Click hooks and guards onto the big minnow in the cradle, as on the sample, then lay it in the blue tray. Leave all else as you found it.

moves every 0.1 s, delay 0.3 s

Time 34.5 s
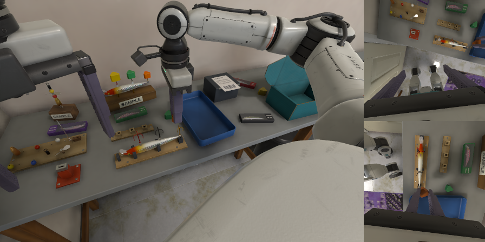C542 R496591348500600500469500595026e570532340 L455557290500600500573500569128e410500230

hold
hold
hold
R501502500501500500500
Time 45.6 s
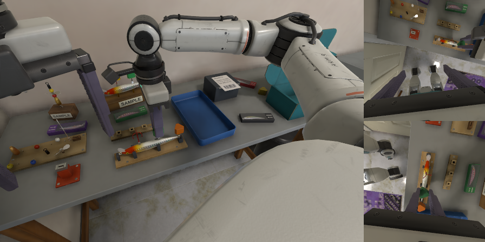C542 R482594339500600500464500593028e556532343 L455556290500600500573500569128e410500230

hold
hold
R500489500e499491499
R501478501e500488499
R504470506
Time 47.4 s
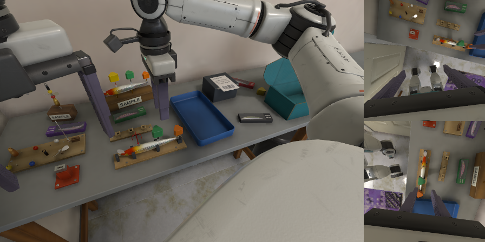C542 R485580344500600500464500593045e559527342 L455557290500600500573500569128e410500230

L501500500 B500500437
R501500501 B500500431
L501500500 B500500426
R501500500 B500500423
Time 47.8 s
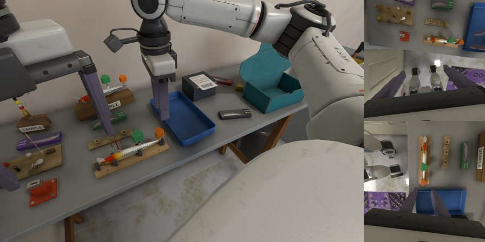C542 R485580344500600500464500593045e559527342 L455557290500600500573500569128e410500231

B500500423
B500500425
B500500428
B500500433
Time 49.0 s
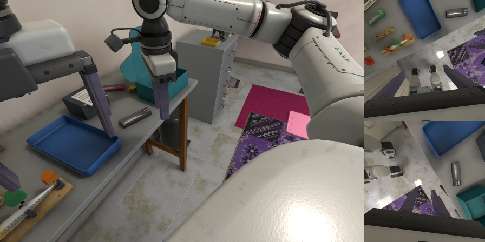C542 R485580345500600500464500593045e560527342 L455557290500600500573500569128e411500232

B524501539
R497501501 L497501501 B531502551
B536502561
L499500499 B540502568
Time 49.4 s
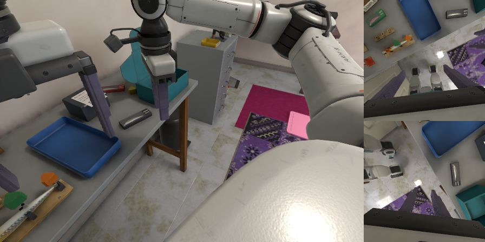C542 R485580344500600500464500593045e558527343 L455557290500600500573500569128e410500231

R499500500 B542502571
B541503569
B537503563
B531502554
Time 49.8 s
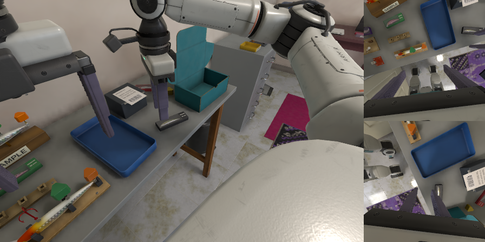C542 R485580344500600500464500593045e558527342 L454557290500600500573500569128e410500230

B525501543
R502500500 B517500529
L501500500 B507500514
R503499500 L502500500
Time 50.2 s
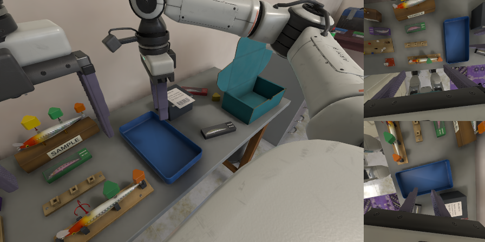C542 R485580344500600500464500593045e559527342 L454557290500600500573500569128e410500230

hold
hold
hold
hold
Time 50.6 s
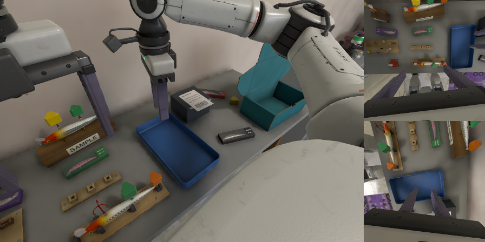C542 R485580344500600500464500593045e559527342 L455557290500600500573500569128e410501230

hold
hold
R507501507 L492494500
R516502516 L483487499
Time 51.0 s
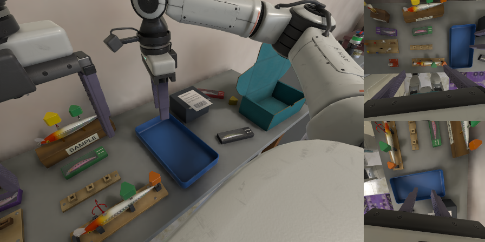C542 R485580344500600500464500593045e559527342 L455557290500600500573500569128e410500230

R525503526500501499500 L471481498
R532504532500502498500 L462478498
R535505535500503497500 L456478498
R537505536501504496500 L454480498e495489482
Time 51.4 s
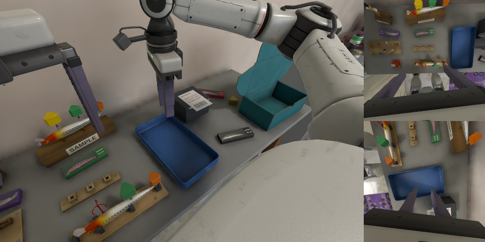C542 R489581348500600500464500593045e562528342 L451554290500600500573500569128e409500229

R537505536501505496500 L453481497e497488483
R538505537501505495500 L453482497e498490486
R537505537502506494500 L452486498e498493489
R536506536502507494500 L453487498e499495493
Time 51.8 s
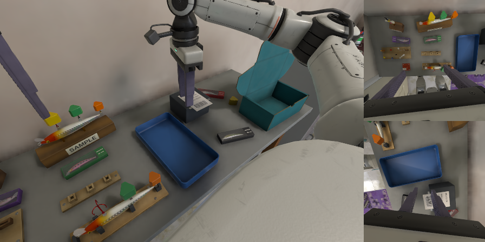C542 R505583364505600500469502595045e571531340 L430544289500600500573500569128e405498222

R538509535501507493500 L458491497e501495495
R539511535501508492500 L464494498e502496497
R539514533502509491500 L474497499
R539517530503510490500 L482501500
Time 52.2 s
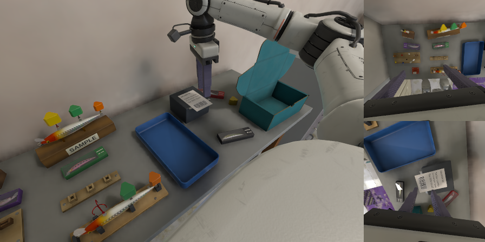C542 R522585380513599500479503598045e574532339 L410538288501600500573499569128e404495217

R539520527503511490500e493502503 L491502500
R539522524502511490500e492503503
R535521519502510490500e491505503
R529520514502509491500 L500500500
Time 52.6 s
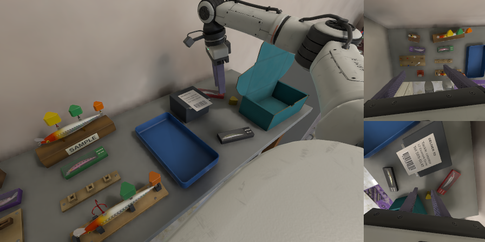C542 R537591392524597499491503600045e573533339 L400537287500600500573500569128e404495216

R520516509502506493500
R512511506501504496500
R505506503
hold
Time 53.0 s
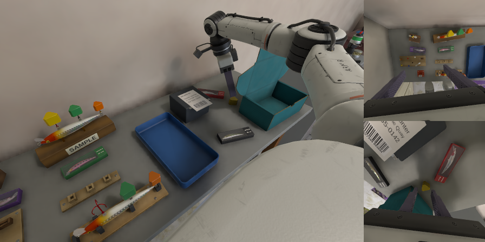C542 R554601401538592496508501600045e569535341 L399537287500600500573500569128e404495216

R500500500
hold
hold
hold
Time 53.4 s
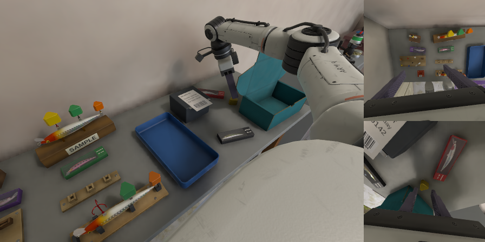C542 R556603402540591495511501599045e567536341 L399537287500600500573500569128e404495216

R500506499
R501513499
R501517500501500500500
R500517500
R500515500
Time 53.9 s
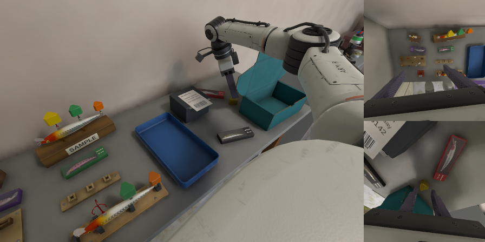C542 R556604402540591495510500599045e567537341 L399537287500600500573500569128e404495217

R500511500
R500506500
hold
hold
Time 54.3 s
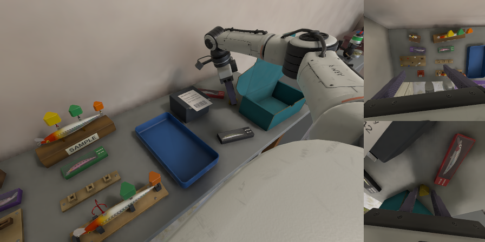C542 R556610402541591496511499599045e568539341 L399537287500600500573500569128e404495216

hold
R500499500500500500460
R500499500500500500460
R500500500500500500460
hold
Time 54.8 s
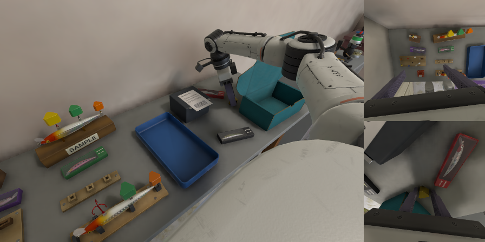C542 R556613402540591496510499599045e568540341 L399537287500600500573500569128e404495216

R500500500500500500470
hold
hold
hold
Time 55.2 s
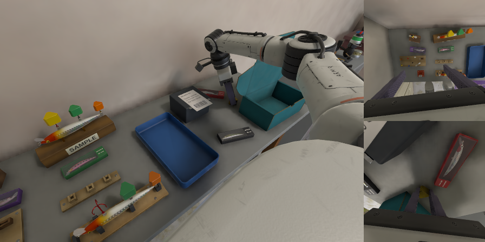C542 R556612402540591496511499599030e568540341 L399537287500600500573500569128e404495217

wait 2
R498490499500501500500
R494479497500504500500
R484470491500509500500
R475465484499514500500
R470465478499516500500e486486503
R467467474500516500500e489486502
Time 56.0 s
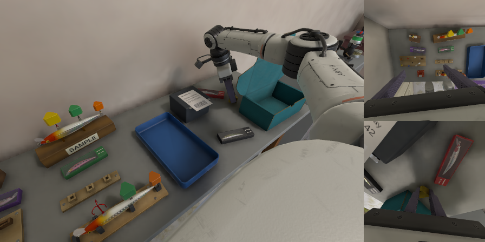C542 R555608401540591495513499599030e567538341 L399537287500600500573500569128e404495216

R467471469500516499500e493488500
R467476466499515500500e493484500
R466482464499514500500e495481498
R466485461499513500500e496482498
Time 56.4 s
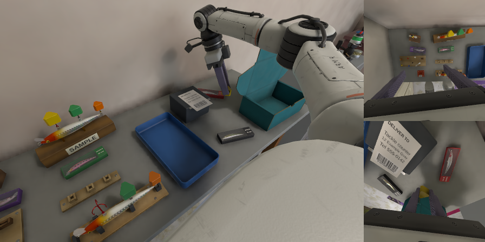C542 R544595394538592488532499595030e563533342 L399537287500600500573500569128e404495216

R467489459499512500500e497486498
R467493458499512501500e497487498
R467496458499512501500e495483497
R468497457499512501500e494486498
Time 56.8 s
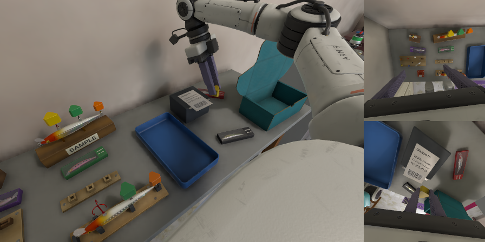C542 R528585377535591480553499585030e561526342 L399537287500600500573500569128e404495216

R468498456499513501500e495493499
R467499456499514501500e493496500
R467500457499514501500e491495500
R467500456499515501500
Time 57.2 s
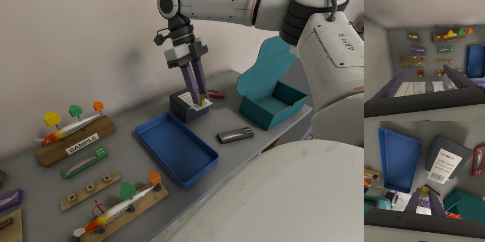C542 R515582361531591475565499576030e559519341 L399537287500600500573500569128e404495216

R467500456499515501500
R467500457499515501500
R466500457499515501500
R466501457499515501500
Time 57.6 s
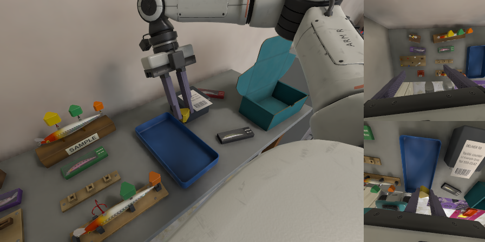C542 R500581340524592468581499559030e556517340 L399537287500600500573500569128e404495217

R467501457499514501500
R467501457499514501500
R467502457500513501500
R467502457500511501500e474493496
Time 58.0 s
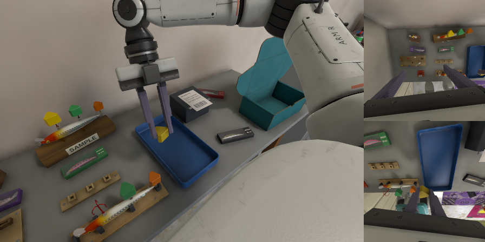C542 R487581324518592464591499542030e549516341 L399537287500600500573500569128e404495216

R467502457499510501500e471491494
R468502459499508501500e470491492
R471502464499506501500
R476503469499505501500
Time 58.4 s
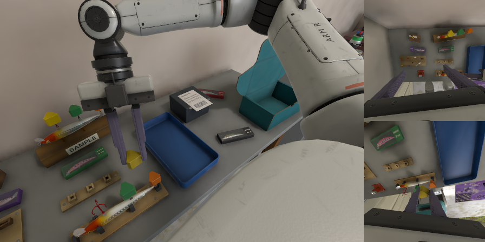C542 R472582302509592461598499522030e539513340 L399537287500600500573500569128e404495216

R484507480
R492509491
R497506498
hold
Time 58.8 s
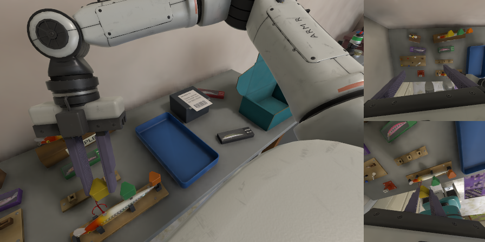C542 R460583286506591460599499512030e527511336 L399537287500600500573500569128e404495217

R500501500
hold
R500500500
hold
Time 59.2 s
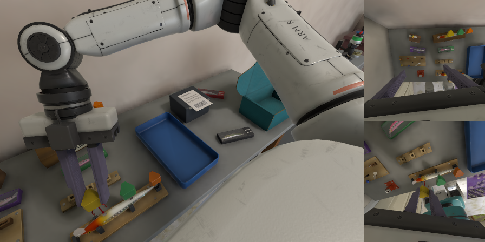C542 R457585284505591459599500512030e524512336 L399537287500600500573500569128e404495216

hold
R501502500501500500500
R502504500
R501508500
R501512500
R500514500
R500513500
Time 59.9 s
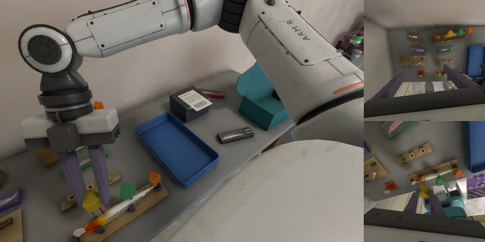C542 R458586284504592460599500512030e524512336 L399537287500600500573500569128e404495216

R500511500
R500509500
R500507500
R500509501
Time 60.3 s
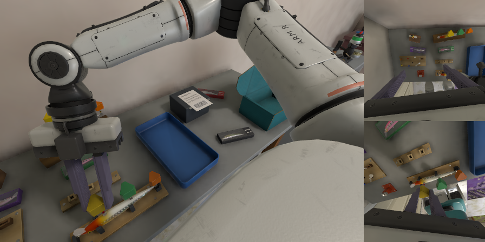C542 R458592284505591460599500512030e524514337 L399537287500600500573500569128e404495216

R500511501
R500512501e497501499
R500513500
hold
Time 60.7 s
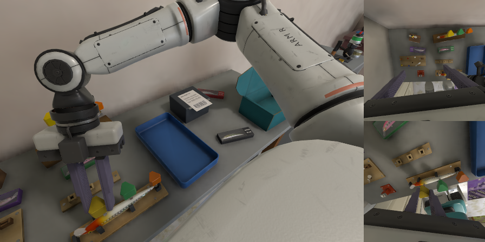C542 R458593284504591459599500512030e523516337 L399537287500600500573500569128e404495217

hold
R500508501
R500504501
R500501500
R500498500
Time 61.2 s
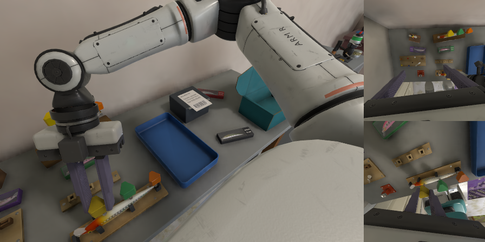C542 R457593284505591459599500512030e523515337 L399537287500600500573500569128e403495217

R500497500
R499498500500500500500
hold
hold
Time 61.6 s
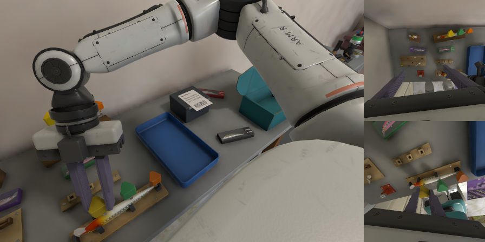C542 R458593284505591460599500512030e523515337 L399537287500600500573500569128e404495216

R500501500500500500516
R500502500
R500502501
hold
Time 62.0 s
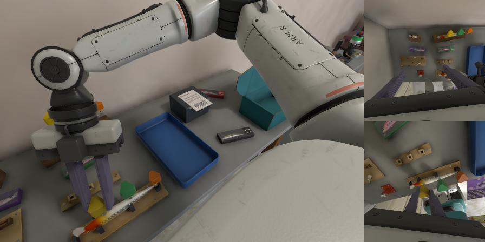C542 R458592284505591460599500512030e523515336 L399537287500600500573500569128e404495217

R500501500
hold
hold
hold
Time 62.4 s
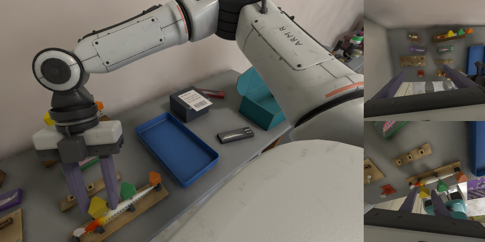C542 R458593284505591460599500512046e523515337 L399537287500600500573500569128e404495216

hold
hold
R500490500
R500480500500499500500
R499478501497494499500
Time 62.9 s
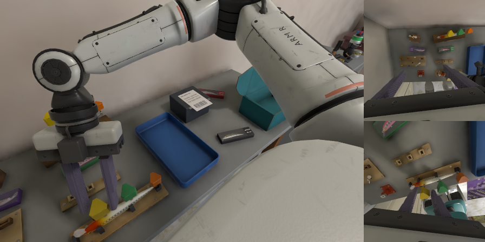C542 R458593284505591460599500512046e523515337 L399537287500600500573500569128e404495216

R497482502495489498500
R496488504493486497500
R495492505493484497500e480508495
R495495505493484497500e477509493
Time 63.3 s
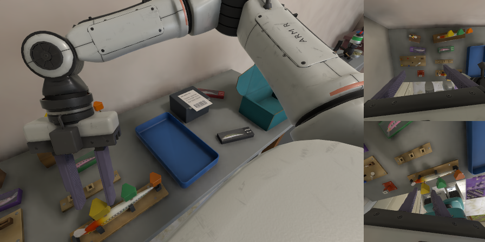C542 R458587284507591459599500515046e523513336 L399537287500600500573500569128e404495217

R495497506493484497500e477511492
R495500507493484497500e474513490
R494501506494485498500
R497504502495488498500
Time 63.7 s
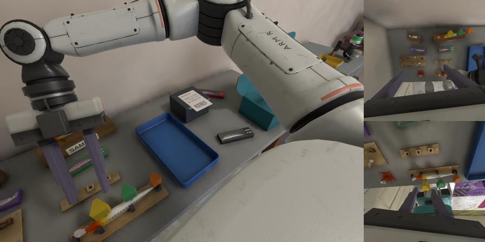C542 R456583286519586453594498535046e515517334 L399537287500600500573500569128e404495216

R501507498497492499500
R502505498498496500500
hold
R500500500
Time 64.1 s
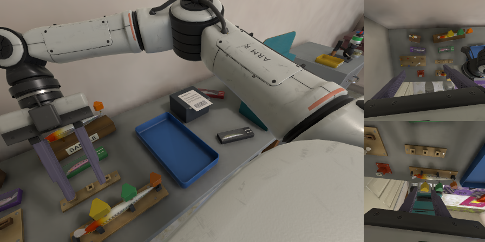C542 R454583288535580450582499557046e505522330 L399537287500600500573500569128e404495217

hold
hold
R504505495504500502500
R508511489506500504500
R509515487505500504500
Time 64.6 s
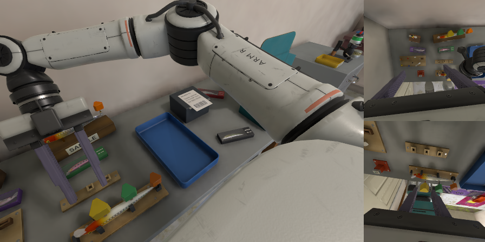C542 R454584288536579450580501560046e504524330 L399537287500600500573500569128e404495216

R509518488
R507517491501500500500
R505514493
R503508496
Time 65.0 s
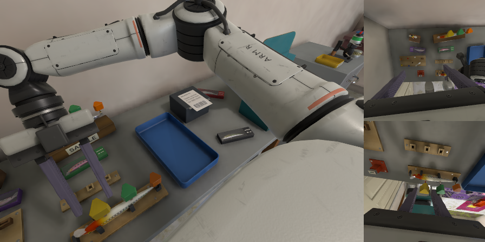C542 R457589283533584456580500560046e507523331 L399537287500600500573500569128e404495217

Re501497500
hold
hold
R500500500500500500460
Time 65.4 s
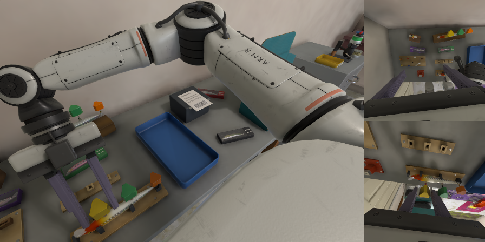C542 R459594281533584456580500560046e508525332 L399537287500600500573500569128e404495216

R500500500500500500460
R500500500500500500460
hold
R499500500500500500465
hold
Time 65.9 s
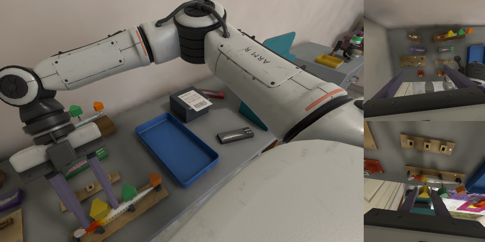C542 R459594281533584456580500560046e508524332 L399537287500600500573500569128e404495216

R500500500
hold
hold
hold
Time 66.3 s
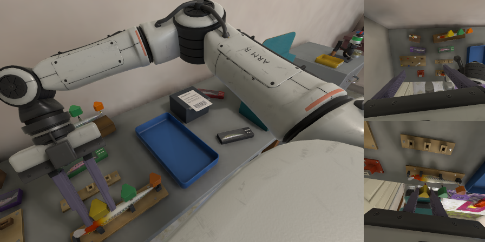C542 R459594281533584456580499560035e507524332 L399537287500600500573500569128e404495216

hold
R500488500
R501478502500499501500
R506478507501495505500
R512484513502491509500
R515489518503489512500
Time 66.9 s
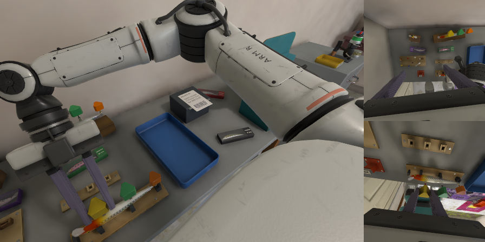C542 R459591281533584456580500560035e508523332 L399537287500600500573500569128e404495216

R516494520503488513500
R516496520503488513500e533493510
R516496521503488512500
R517497521503488512500
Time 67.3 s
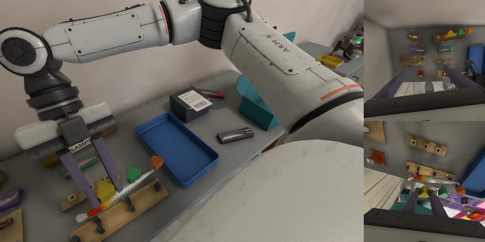C542 R464585287525590463571509570035e516518335 L399537287500600500573500569128e404495216

R516498520503488512500
R516500520503488513500
R516501520503487513500
R516504520503488512500
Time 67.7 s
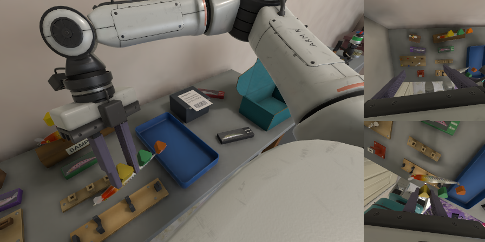C542 R472583296513595471554518582035e532517339 L399537287500600500573500569128e404495216

R516506519503488512500
R516507519503488513500
R515507519503488513500
R515508518503488512500e543512493
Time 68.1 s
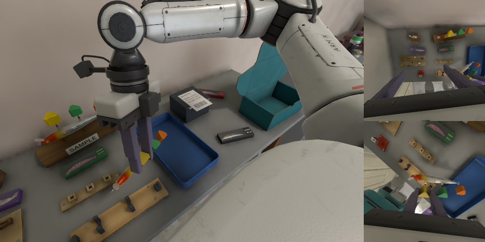C542 R478584305499597477534522591035e549520342 L399537287500600500573500569128e404495216

R514508518503488513500
R514508518503488513500
R515509518503489513500
R515509517502489513500
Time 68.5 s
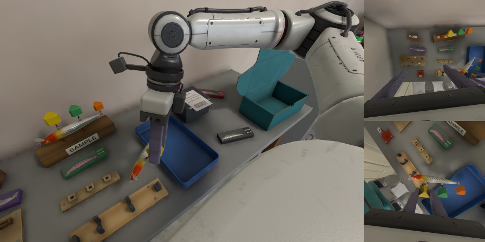C542 R485588313484596479512523597035e568527340 L399537287500600500573500569128e404495216

R514509517502488513500
R514509517503488513500
R515509517503488514500
R515508517503488514500
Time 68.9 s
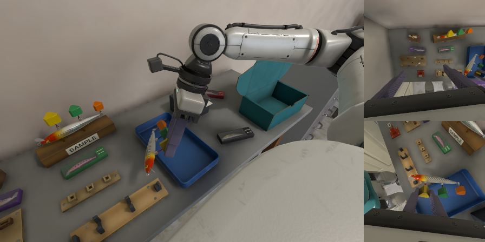C542 R491592320468592478491520598035e586534333 L399537287500600500573500569128e404495216

R515508517503488513500
R515509516503489513500
R514510515503489514500
R510512510503491511500
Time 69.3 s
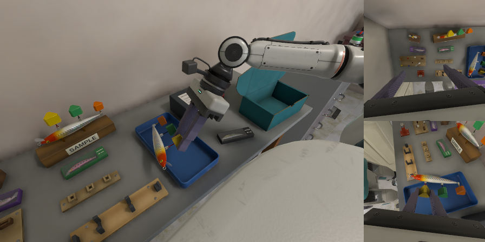C542 R498596328454585475470512595035e600538323 L399537287500600500573500569128e404495216

R505512506502494507500
R501508502
hold
R500500500501500500500
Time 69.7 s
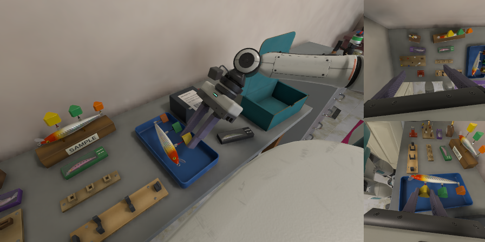C542 R503600333443577470455502589035e606540316 L399537287500600500573500569128e404495216

hold
hold
hold
R500506499
